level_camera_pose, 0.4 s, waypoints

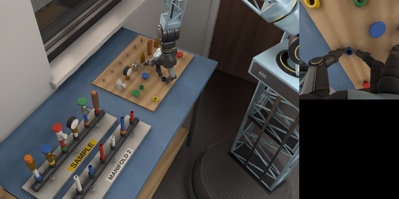R 101 1118 1131, 0 100 1, -59 -1 81, 39, tips 0 -32 176, 30 123 158, 0 30 178, -30 125 157. Base. Camera 1154, 2 75 66, 100 -2 0
R525780533500600501441499581039t500500500i500500500m500500500r500500500 B500500500

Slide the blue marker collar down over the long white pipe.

R525780533500600501441499581026t500507500i500501499m500493500
